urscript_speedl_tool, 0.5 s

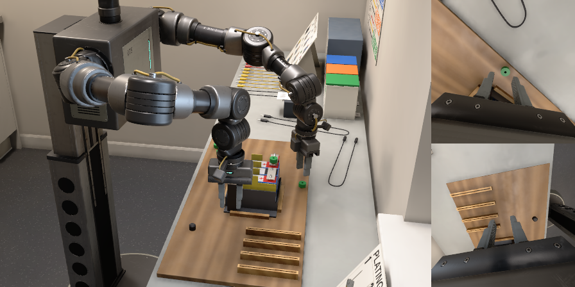R 33 821 1190, 0 100 0, -99 0 12, 31. L 279 926 1533, 0 100 0, 32 0 -95, 38. Base. Camera 1009, 0 48 88, 100 1 0

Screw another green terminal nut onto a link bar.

speedl(in_tool([0.000, 0.000, 0.000, 0.00, 0.00, 0.00]), a=5) # right
rq_move(182) # right
speedl(in_tool([0.001, 0.005, 0.019, 0.00, 0.00, -0.01]), a=5) # left
rq_move(166) # left
set_base([0.000, 0.000, 0.000])
